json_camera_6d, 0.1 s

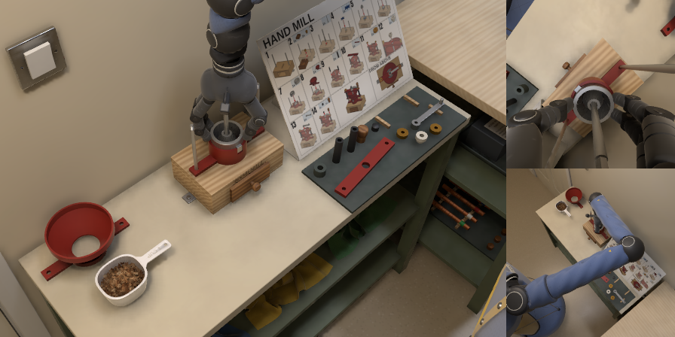R -51 -82 1298, -2 62 79, -99 -12 6, 62, tips 0 -39 178, 15 46 180, -15 45 180. Base. Camera 1095, 0 -63 -78
{"arm": {"position": [-0.051, -0.082, 1.298], "rotation": [-0.132, 0.776, -0.616, -0.991, -0.118, 0.063], "gripper": 0.062, "thumb": [0.000, -0.039, 0.178], "index": [0.015, 0.046, 0.180], "middle": [-0.015, 0.045, 0.180]}, "base": [0.000, 0.000, 0.000]}

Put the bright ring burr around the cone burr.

{"arm": {"position": [-0.050, -0.081, 1.298], "rotation": [-0.132, 0.777, -0.616, -0.991, -0.119, 0.062], "gripper": 0.048, "thumb": [0.000, -0.034, 0.177], "index": [0.015, 0.033, 0.178], "middle": [-0.015, 0.033, 0.178]}, "base": [0.000, 0.000, 0.000]}
